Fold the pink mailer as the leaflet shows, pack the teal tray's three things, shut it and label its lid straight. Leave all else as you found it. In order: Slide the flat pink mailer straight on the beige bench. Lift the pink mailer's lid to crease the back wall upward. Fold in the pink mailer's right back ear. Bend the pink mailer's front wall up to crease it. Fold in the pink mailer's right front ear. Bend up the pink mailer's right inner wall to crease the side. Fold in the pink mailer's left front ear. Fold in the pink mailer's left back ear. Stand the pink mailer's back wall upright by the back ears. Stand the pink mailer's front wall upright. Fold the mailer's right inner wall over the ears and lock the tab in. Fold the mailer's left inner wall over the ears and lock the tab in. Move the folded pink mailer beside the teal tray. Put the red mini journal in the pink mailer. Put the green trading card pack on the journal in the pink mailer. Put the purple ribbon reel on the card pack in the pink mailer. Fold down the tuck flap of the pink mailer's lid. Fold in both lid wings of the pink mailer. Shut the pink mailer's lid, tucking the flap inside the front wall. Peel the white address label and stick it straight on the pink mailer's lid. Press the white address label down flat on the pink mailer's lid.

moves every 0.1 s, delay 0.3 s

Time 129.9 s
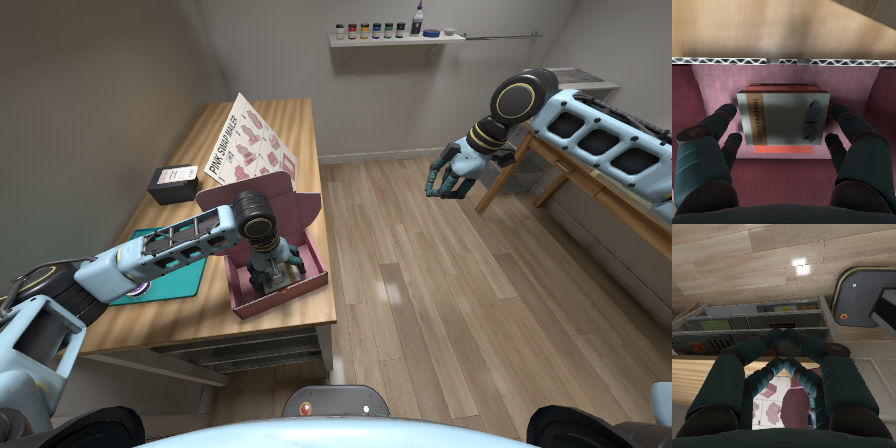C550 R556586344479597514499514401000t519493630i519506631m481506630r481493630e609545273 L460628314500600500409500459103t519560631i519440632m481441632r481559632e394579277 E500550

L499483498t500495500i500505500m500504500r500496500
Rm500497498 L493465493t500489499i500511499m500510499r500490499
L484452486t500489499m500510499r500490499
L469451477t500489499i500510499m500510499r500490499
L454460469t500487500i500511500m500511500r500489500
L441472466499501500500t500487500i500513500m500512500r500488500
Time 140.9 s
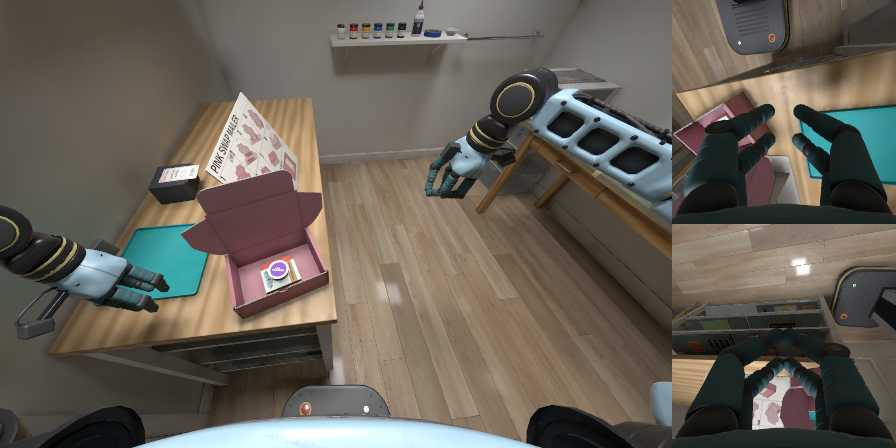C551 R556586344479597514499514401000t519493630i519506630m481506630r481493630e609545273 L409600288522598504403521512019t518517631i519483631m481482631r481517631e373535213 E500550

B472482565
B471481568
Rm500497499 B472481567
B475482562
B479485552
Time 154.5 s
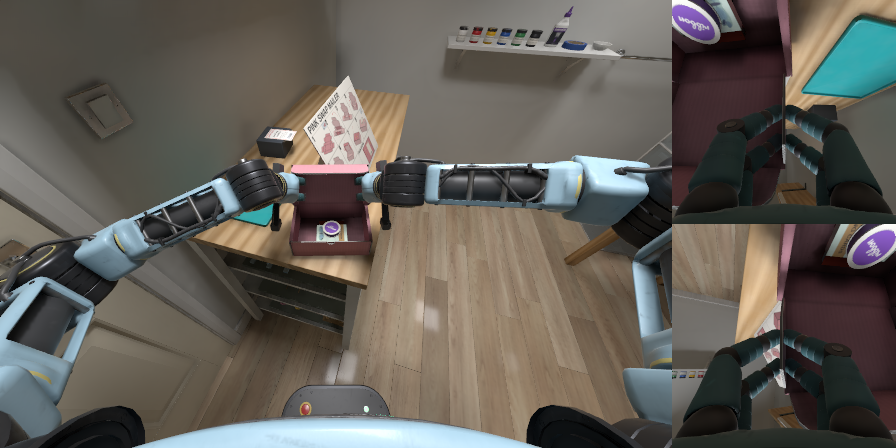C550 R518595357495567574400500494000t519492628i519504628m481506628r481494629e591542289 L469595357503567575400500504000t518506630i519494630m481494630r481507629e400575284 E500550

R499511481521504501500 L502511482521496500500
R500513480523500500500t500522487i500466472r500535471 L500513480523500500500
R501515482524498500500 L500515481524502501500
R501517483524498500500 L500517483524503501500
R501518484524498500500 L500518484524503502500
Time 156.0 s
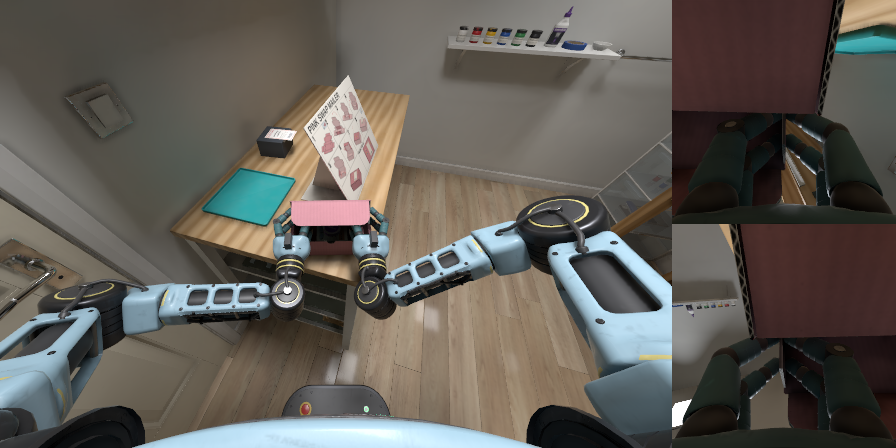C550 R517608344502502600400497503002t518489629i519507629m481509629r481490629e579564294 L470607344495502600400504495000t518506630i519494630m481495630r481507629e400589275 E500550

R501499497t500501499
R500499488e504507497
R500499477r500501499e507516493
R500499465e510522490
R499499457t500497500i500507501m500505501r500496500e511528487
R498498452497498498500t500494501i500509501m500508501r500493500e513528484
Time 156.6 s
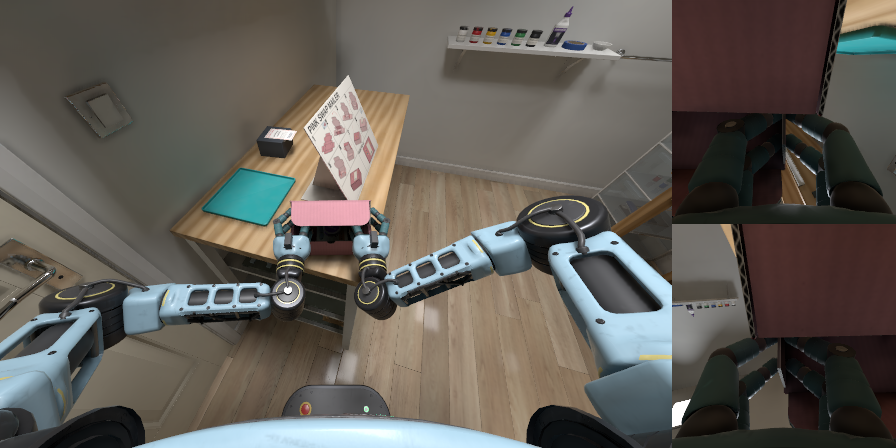C550 R517607342503502600400497503004t518488629i519508629m481509629r481490629e580565293 L470607344495502600400504495000t518506630i519494630m481495630r481507629e400589275 E500550

R497497453494496497500t500494502i500509502m500508502r500492502e514525483
R498498466494497497500t500495502i500507501m500506501e510518487
R499498482i500504501m500504501
R500499494499499499500r500498501
hold
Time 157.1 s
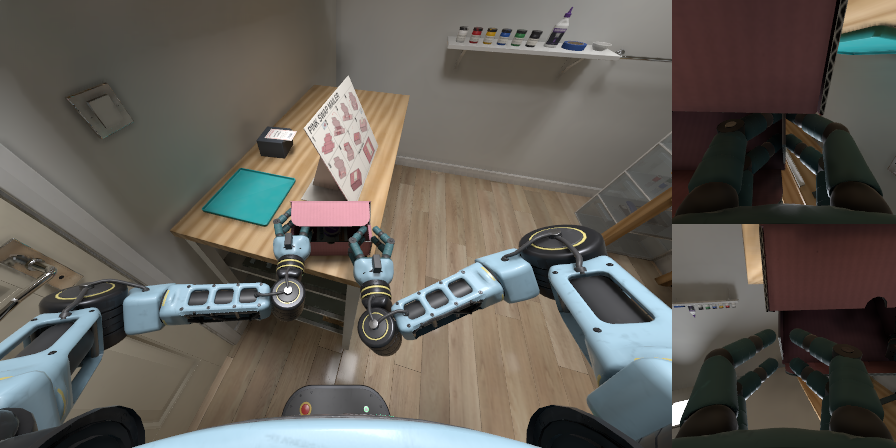C550 R516607326501506600400498501015t518483629i519515630m481515630r481484629e584575289 L470608344495502600400504495000t518506630i519494630m481495630r481507629e400589275 E500550

R500500499i500501500
hold
hold
R494500499482499507500t500493500i500507500m500507500r500493500
R489500498464497512500t500488500i500512500m500512500r500488500
R486499498451494512500e523477495
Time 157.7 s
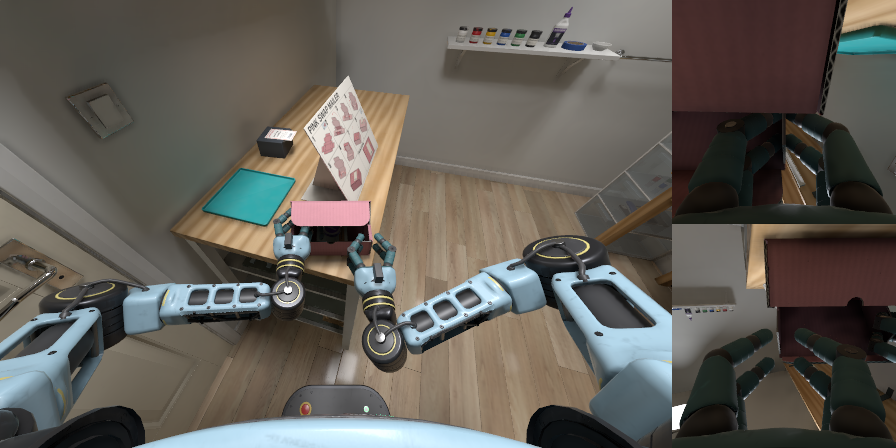C550 R516607322499509600400500499022t518481631i519519631m481519631r481481631e586577287 L470608344495502600400504495000t518506630i519494630m481495630r481507629e400589275 E500550

R486497497446491506500e522470498
R488493497445487500500e516466501
R489485497446482494500e507464506 Lt500474483i500539466m500537467
R489461496453472491500
R488436495460463489500
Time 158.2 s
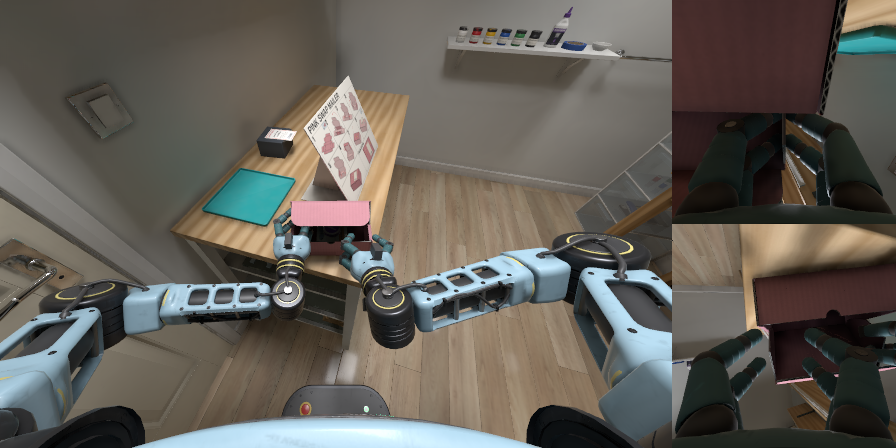C550 R512609322490560580401488497045t518469631i519530631m481530631r481470631e593569286 L470608344495502600400504495000t518506630i519494630m481495630r481507629e400589275 E500550

R487423500472454486500
R486424508482449483500
R486438522490446481500
R487456535494445481500
R488481550494444483500
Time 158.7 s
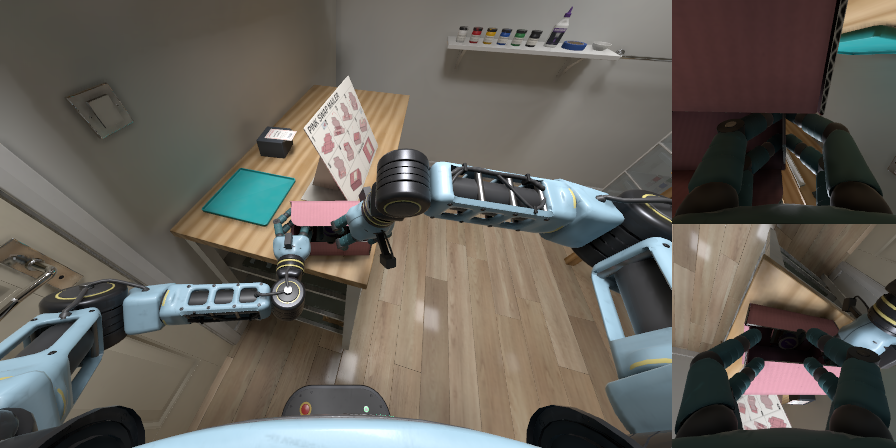C550 R507590321482595525410494457046t518469631i519531631m481531631r481469631e588551292 L470608344495502600400504495000t518506630i519494630m481495630r481507629e400589275 E500550

R489505559492444486500
R492531557486448491500
R496547546481456495500
R499541528485471497500
R501525513492485499500
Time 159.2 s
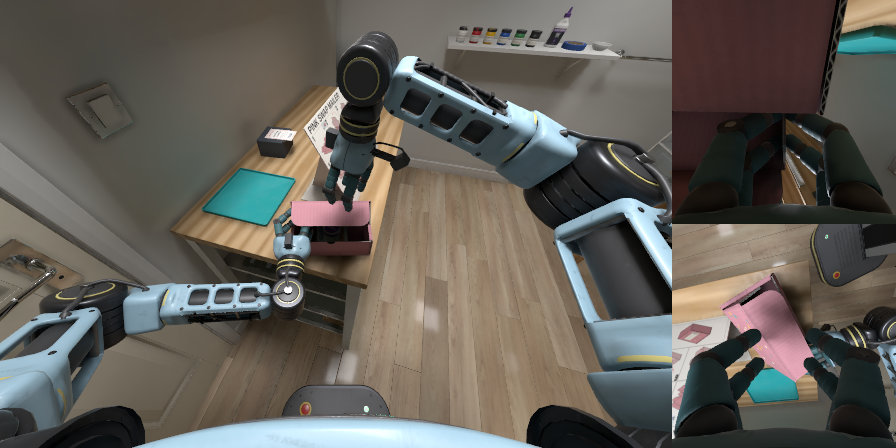C550 R502578338495600502469500405046t518469631i519531631m481531631r481469631e565544299 L470608344495502600400504495000t518506630i519494630m481495630r481507629e400589275 E500550

hold
hold
R502501499501500499500
hold
R501502496
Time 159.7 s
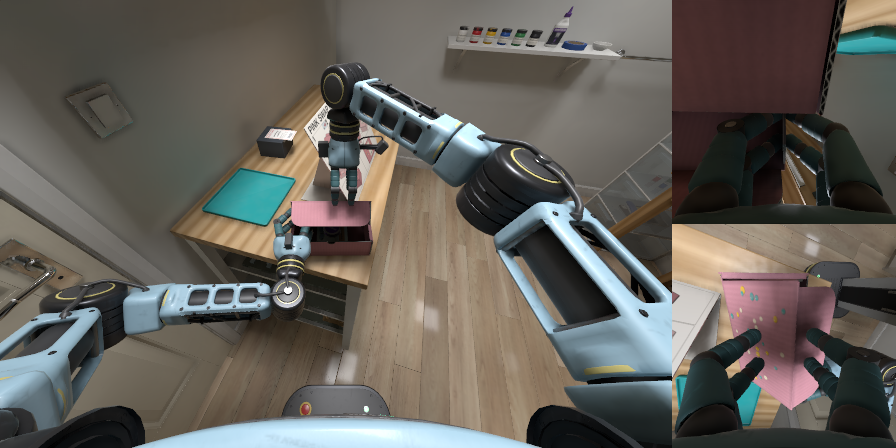C550 R501590347499599484501484401046t518469631i519531631m481531631r481469631e552547300 L470608344495502600400504495000t518506630i519494630m481495630r481507629e400589275 E500550

R501506490500501500500
R501510486
R501511484
R501509487 Lt500486493i500523486m500522486r500480489
R501505492 Lt500501500i500501500m500499500r500499500
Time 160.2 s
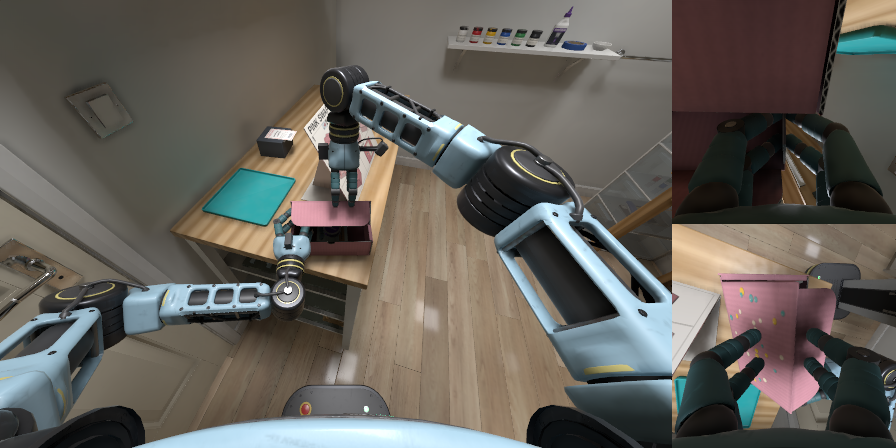C550 R501591346500599484501484401046t518469631i519531631m481531631r481469631e553548300 L470608344495502600400504495000t518506630i519494630m481495630r481507629e400589275 E500550

R501502496 Lt500502500i500498500m500498500r500502500
R501501498500500500500 Lt500504500i500496500m500496500r500504500
Lt500507500i500491500m500492500r500508500
Rt500500501 L501499499t500509500i500490500m500490500r500510500
Lt500508500i500493501m500493501r500507501
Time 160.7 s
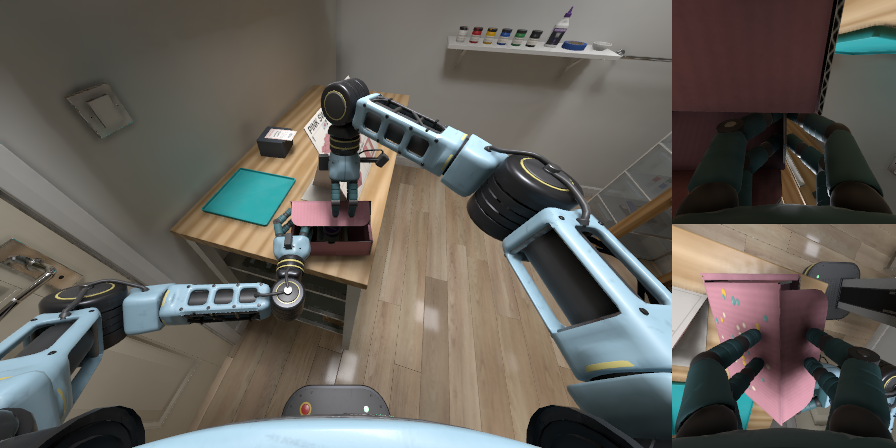C550 R501594342500599484500484401046t518469631i519531631m481531631r481468631e558550300 L470608344495502600400504495000t518509631i519493631m481492630r481509630e400589275 E500550

Lt500504500r500503501
Lt500501500
Lt500499500
L501499494
L501499483
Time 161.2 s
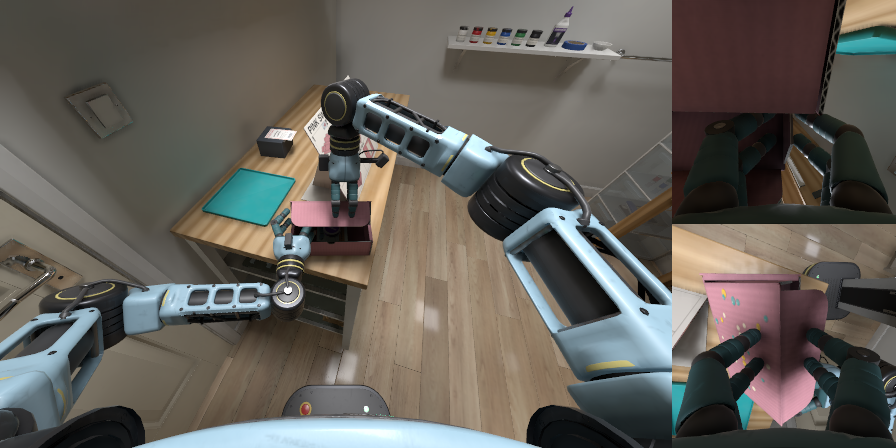C550 R501594342500599484500484401046t518469631i519531631m481531631r481469631e558551300 L470608344495502600400504495020t518519631i519483631m481483631r481518631e400589275 E500550

L502499472
L502499464
Rt501500499 L497498458499498501500t500499500i500504499m500504499r500497499
L488496451497494503500t500495499i500509497m500509497r500492497
R501501498501500500500e501497500 L478494456495490507500t500499500i500503499m500503499r500497499e492503489
R500501497503500500500 L472493472494487510500i500498501m500497501r500502501e494501492
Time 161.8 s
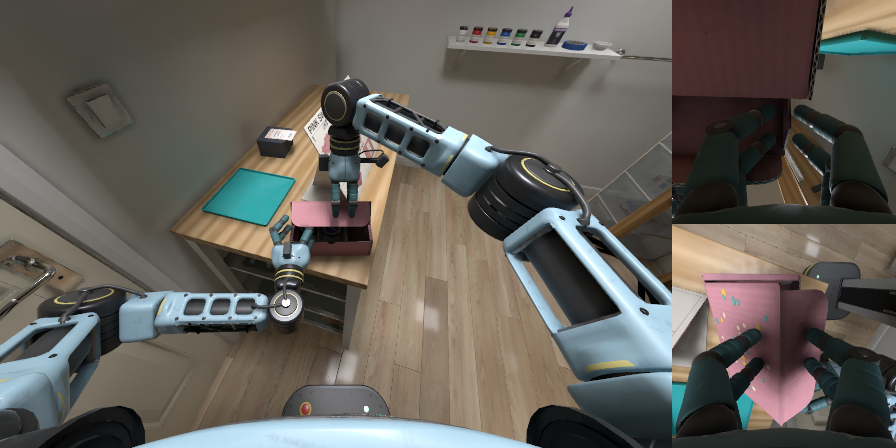C550 R501594342500599484500484401046t518469632i519531631m481531631r481469631e558551300 L471608335495503600400504495019t518518631i519483631m481483631r481517631e399591272 E500550

R501503496508500500500t500501500 L469492488494484513500r500504502e496502493
R501506496513500500500 L468493498494483514500i500496501m500496501e499506491
R501508495518500500500t499501500 L468492501493483515500e499507490
R501508494521500500500r500501500 L468493502493484516500e499507490
R501509494522500501500t499500501m500501501 L470493505494489517500e494502489
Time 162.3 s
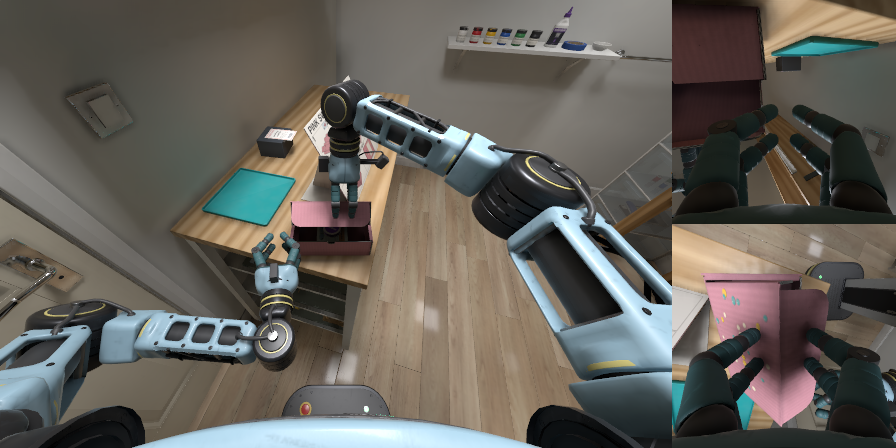C550 R501595342500599488500488401047t519468631i519531631m481531631r481468631e560550300 L462606322482508598402493482015t518516631i519485631m481485631r481515631e396592268 E500550

R501509494521500501500i500500501 L474495510495496519500e487494489
R500511495520500501500 L477496515495503520500e480485491
R500511495520500500500 L479496517495507521500
R500512495519500500500 L479496518494509521500
R500512495518500500500 L479496517494509521500
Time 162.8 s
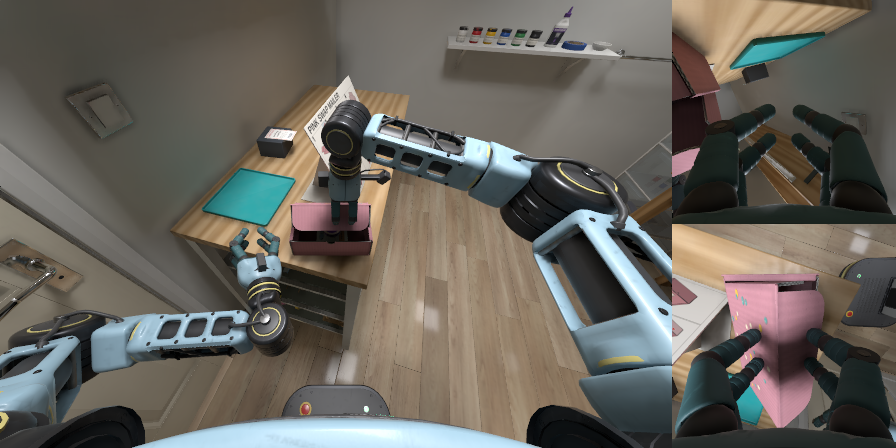C550 R501599341500598520500520402046t518469631i519531631m481532631r481469631e571551298 L447603325462509592412465467017t518517631i519483631m481483631r481517631e392592263 E500550

R500512496516500501500t501500499m500499500 L479497517494509521500
R501513496515500501500 L480497517494509521500
R501514496515500500500 L480497518494509521500
R501518495515500500500 L480496518494509520500
R501516495512500500500 L480496518495509520500
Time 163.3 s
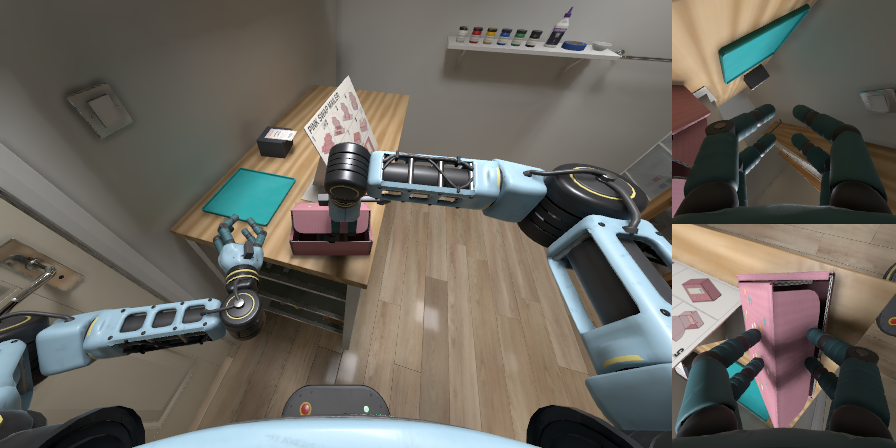C550 R501602340500590543500543410047t518469631i519531631m481532631r481469631e575552297 L439601332471507595423440480017t518517631i519483631m481483631r481517631e383583260 E500550

R501511496i500500499 L480496517495509521500
R501507497499500500500t499500500 L480496517494509521500
R501506497490500499500m500499499 L479496517494509521500
R501506496483500499500 L479496518494509521500
R501505495480500500500i500499500 L480496518494509521500
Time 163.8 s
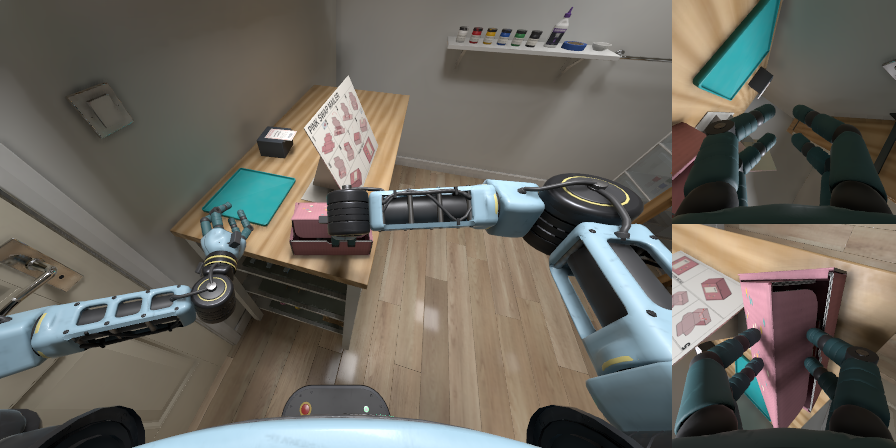C550 R501608338500580560500560420047t519468631i519532631m481532631r481469631e577555296 L431600340481507598443418495017t518517631i519483631m481483631r481517631e376572255 E500550

R501504495480500500500t500503500i500496500m500496500r500504500 L480496518494509521500
R501504495481500500500t500506500i500491499m500491499r500509499 L480495517495509521500
R501504495481500500500m500492499 L480495517495509521500
R501503496481500500500t500506499i500492499m500492499r500510498 L480495517494509521500
R501503496481500500500t500505500r500508499 L484496514495508517500
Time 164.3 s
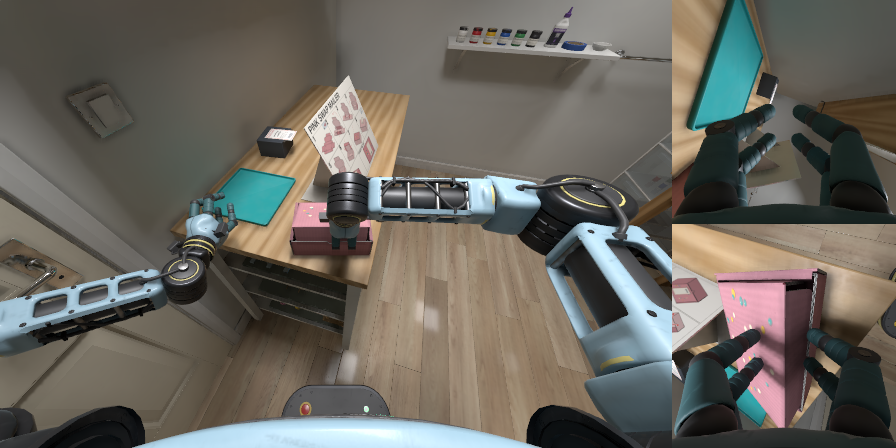C550 R501610336500591542500542409047t518468631i519531631m481530631r481468631e576556296 L422599348491511599471405508017t518517631i519483631m481483631r481517631e372564249 E500550

R501503496481500500500t500503500i500498500m500498500r500506500 L491497508
R501506494482500500500r500504500
R501512490484500500500t500496500i500505501m500506501r500497500
R501513489488500500500t500495500i500506501m500507501r500496500
R502510491i500506501r500496500
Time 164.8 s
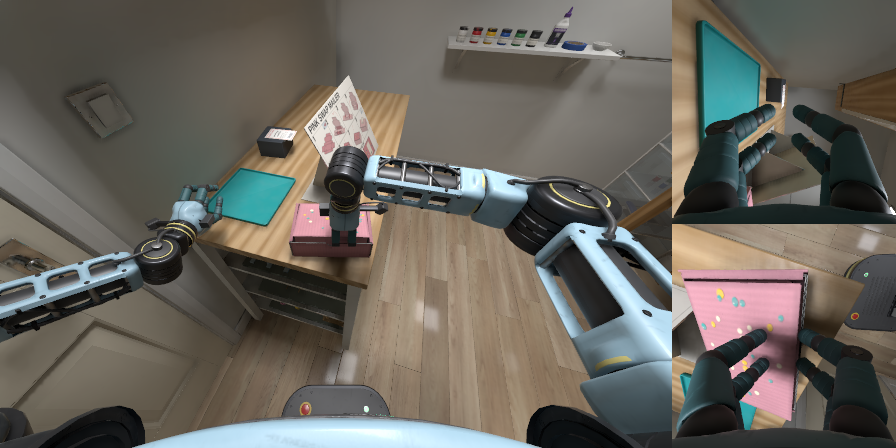C550 R501612334500599516500516401031t518475631i519522630m481522630r481476630e573557297 L415598355500517599498401517017t518517631i519483631m481483631r481517631e371559246 E500550

R501498496t500498500m500504500r500497500
R501486500 L501499499
R503474511t500513498i500485497m500484497r500516497e497485502
R507465527501500500500t500518497i500477494m500476494r500524494
R511461541502500500500t500503501i500497501m500498501r500502501
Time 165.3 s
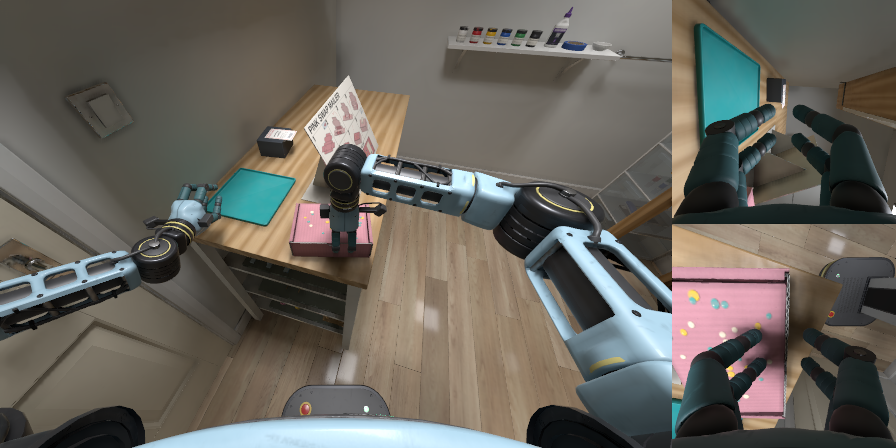C550 R501615331500600500500500400042t518470631i519528631m481528631r481471631e571559298 L415598355500517599499401517017t518517631i519483631m481483631r481517631e371559245 E500550

R514461548t500507502i500493502m500495502r500505502
R520463550502500500500t500507502i500502503m500502503r500498503
R527465549i500497501
R527473539i500495500m500496500r500504500
R519483523m500496500r500504500
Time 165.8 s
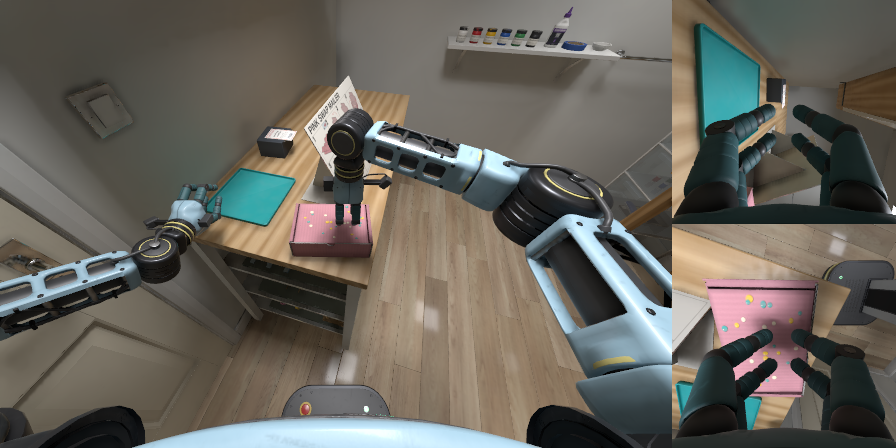C550 R505601345500600501500501400018t518482631i519516631m481516630r481483630e566551299 L415598355500517599499401517017t518517631i519483631m481483631r481517631e371559245 E500550

Rm500496500
R504497502t500507497i500490496m500491496r500509497
Rt500515493i500478488m500478489r500522489
Rt500499501i500501501m500500501r500501501
R501500499
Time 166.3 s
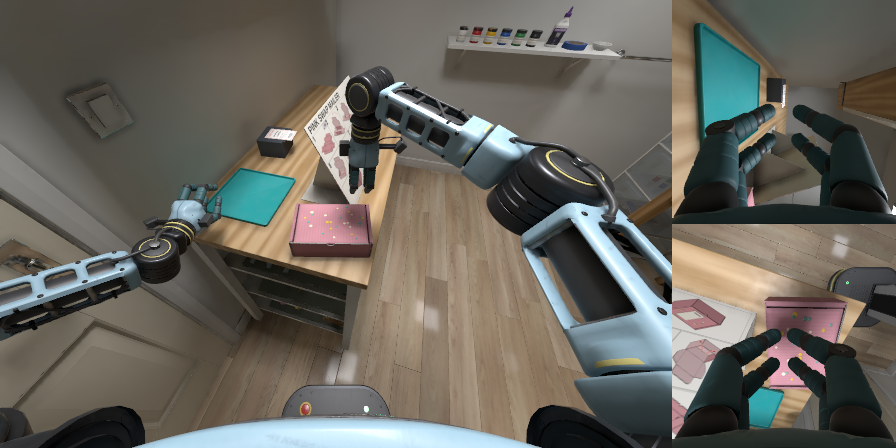C550 R512592357500600502500502400004t518490631i519510631m481511631r481488631e563547299 L415598355500517599499401517017t518517631i519483631m481483631r481517631e371559245 E500550

Rt500495502i500505502m500505503r500496503
Rt500498500r500498501
L502499500
hold
hold
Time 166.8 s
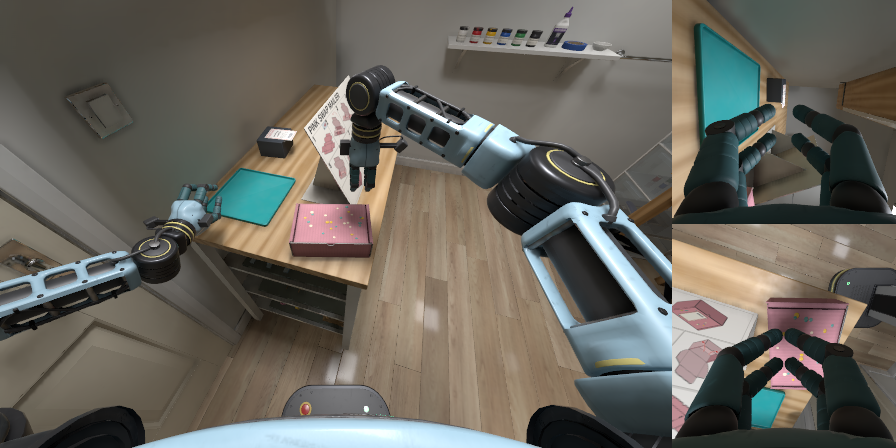C550 R513592357500600502500502400004t518490631i519510631m481510631r481490631e563547299 L415598355500517599499401517017t518517631i519483631m481483631r481517631e371559245 E500550

L501499499
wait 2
B502501496
B507504484
B515507468
B523510453
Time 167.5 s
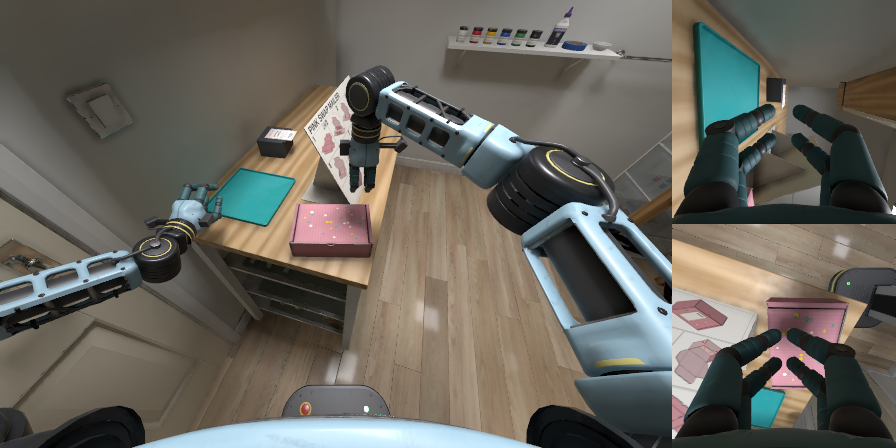C550 R512592357500600503500503400005t518490631i519511631m481510631r481490631e563547299 L415598355500517599499401517017t518517631i519483631m481483631r481517631e371559246 E500550

B528513442
B531514435
B531514433
L502498497500500501500 B529513437
B525511446
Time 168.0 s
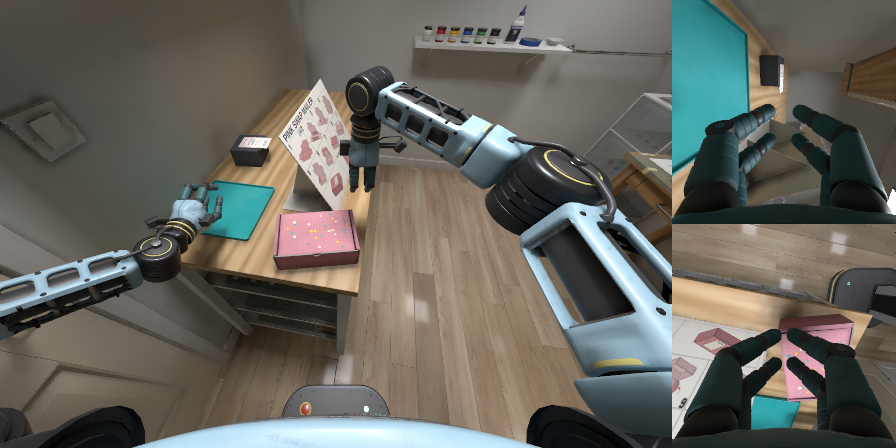C550 R512592358500600503500503400005t518490631i519511631m481510631r481490631e563547300 L415598356500517599499401517017t518517631i519483631m481483631r481517631e371559246 E500550

L501498497 B520509458
B513506473
hold
hold
hold
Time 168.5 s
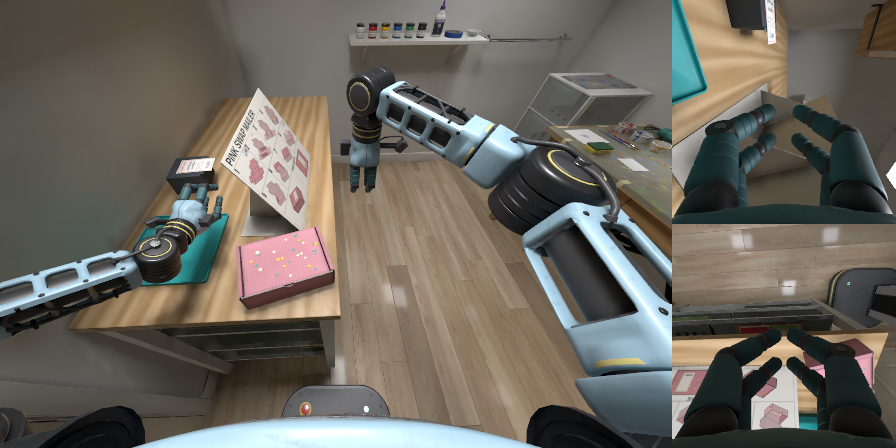C551 R513592357500600502500502400005t518490631i519511631m481510631r481490631e564547298 L415598355500518598500402518017t518517631i519483631m481483631r481517631e371559246 E500550

hold
hold
hold
hold
hold
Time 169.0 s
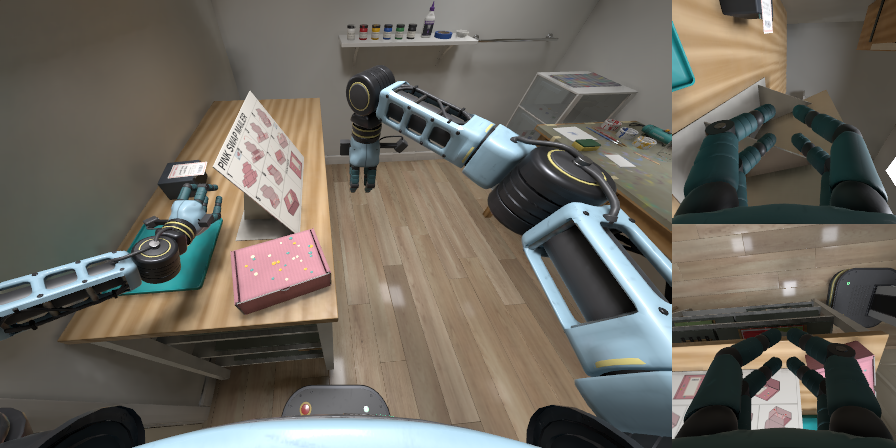C550 R512592358500600503500503400005t518490631i519511631m481510631r481490631e563547300 L415598355500517598500402517017t518517631i519483631m481483631r481517631e371559246 E500550

L499498501500499500500
L488496516496495500500
L476493534491491499500
L466491547488488498500
L463489552486487498500
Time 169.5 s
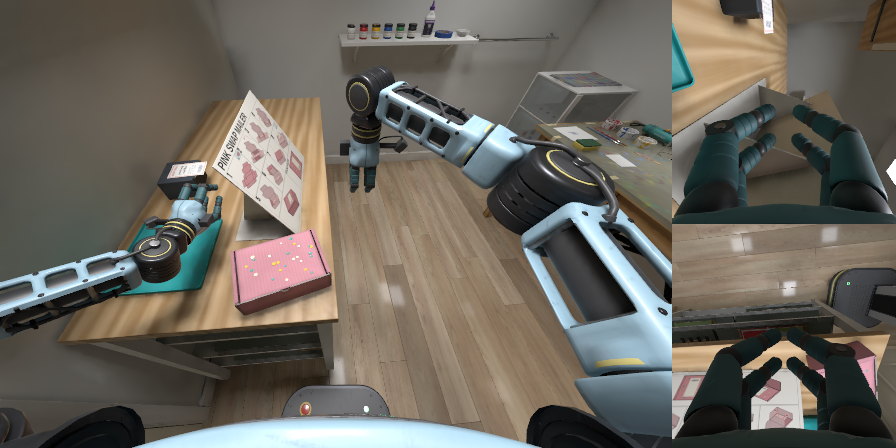C550 R513592357500600503500503400005t518490631i519511631m481510631r481490631e563547299 L414598356499518598500402518017t518517631i519483631m481483631r481517631e371559247 E500550

L462488552486486498500
L464488549487486498500
L476491534491490499500
L488494517
hold
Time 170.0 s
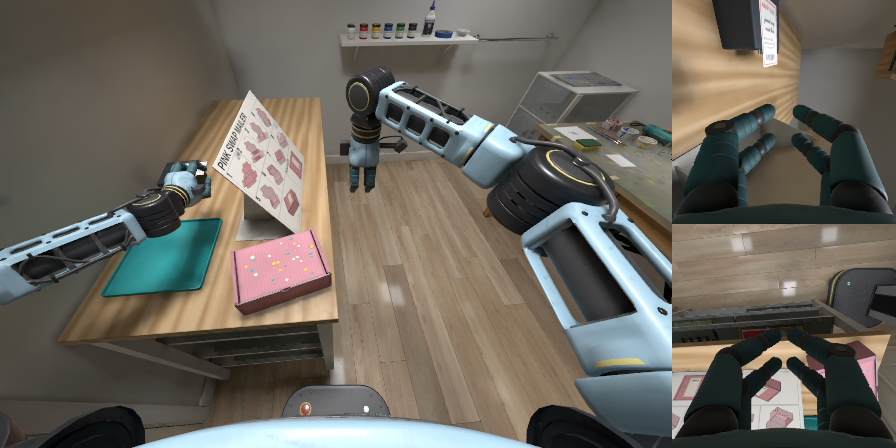C551 R513592357500600503500503400005t518490631i519511631m481510631r481490631e563547299 L399595376483535592493406534017t518517631i519483631m481483631r481517631e376561259 E500550

hold
hold
hold
L497517507506499502500
L494534514513499504500
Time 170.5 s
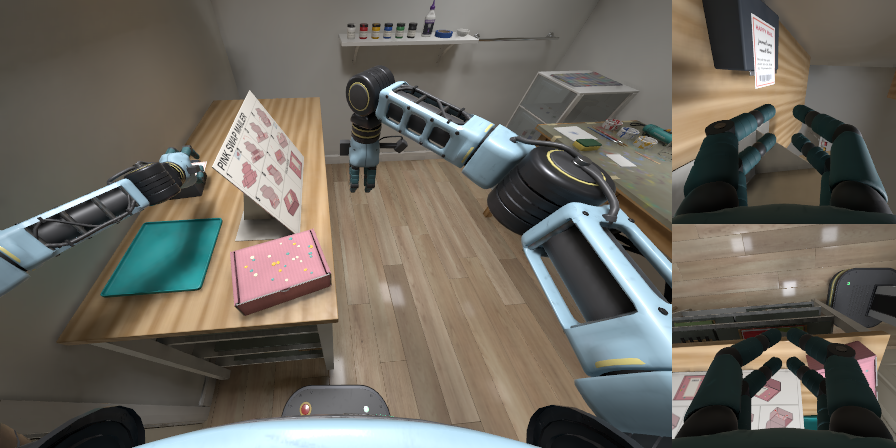C551 R512592357500600503500503400005t518490631i519511631m481510631r481490631e563547299 L394593382477540589490409539017t518517631i519483631m481483631r481517631e377561263 E500550

L492548519518500505500
L492551519519501505500
L494544516513501504500
L496533515507501502500
L497520517
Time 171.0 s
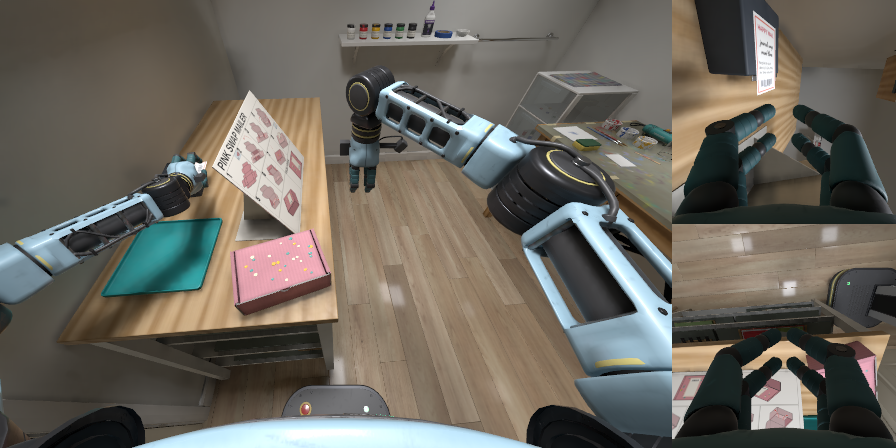C551 R512592357500600503500503400005t518490631i519511631m481510631r481490631e563547299 L392604388475526593493404526017t518517631i519483631m481483631r481517631e382570267 E500550

L496511519
L495506520
L495503519
L496502516
L497501512
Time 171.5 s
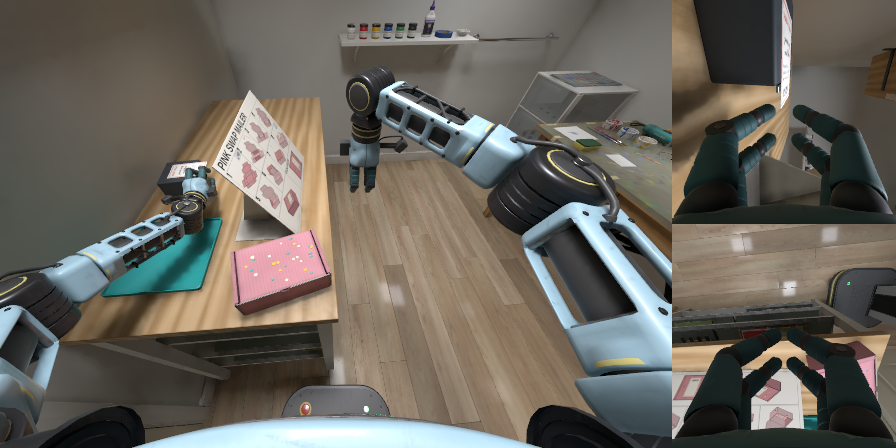C551 R513592357500600503500503400005t518490631i519511631m481510631r481490631e563547299 L389615395476517595496402517017t518517631i519483631m481483631r481517631e389578272 E500550

L499500507
hold
hold
L501498499t500496500i500505500m500505500r500495500
hold
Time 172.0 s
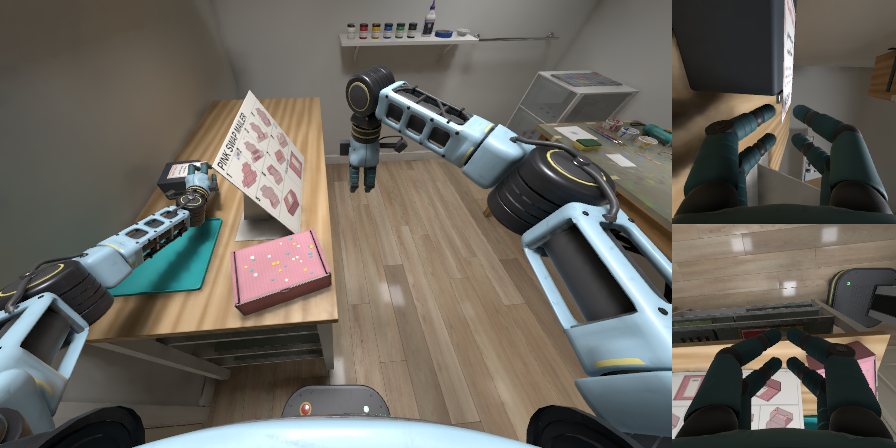C551 R512592357500600503500503400005t518490631i519511631m481510631r481490631e563547299 L387616402475518595496402517017t518517631i519483631m481483631r481517631e395579277 E500550

Li500505500r500494500
Lt500496500i500505500m500505500r500494500
Lt500496500i500505500m500505500r500494500
Lt500496500i500505500m500505500r500494500
Lt500496500i500505500m500505500r500495500
